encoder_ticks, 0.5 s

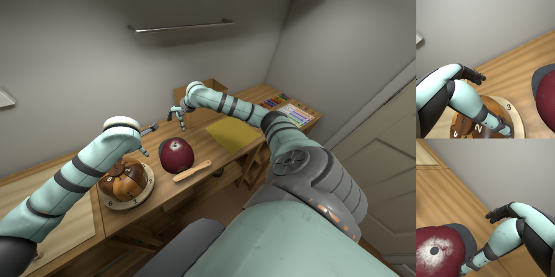R joints 37 60 -27 104 82 -77 56, 526 -267 999, -3 20 -98, 99 14 0, 81, tips 13 -10 103, 18 89 104, 3 90 105. L joints 66 11 -53 94 67 -127 135, 486 -77 1017, 5 -19 -98, -97 -25 0, 81, tips 13 11 103, 17 -88 105, 3 -89 106. Torso joints 309. Base. Head -41 46. Camera 86 -55 1436, 48 -46 -75, -66 -75 4
2473,2729,1744,3230,2980,1168,2681,81,13,-10,103,18,89,104,3,90,105,2799,2169,1443,3117,2811,608,3582,81,13,11,103,17,-88,105,3,-89,106,309,0,0,2048,1581,2567

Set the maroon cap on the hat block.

2475,2728,1743,3228,2979,1166,2682,81,13,-10,104,18,89,104,4,90,105,2798,2171,1444,3117,2810,611,3580,81,13,11,103,17,-89,105,3,-90,106,309,-2,0,1974,1581,2566
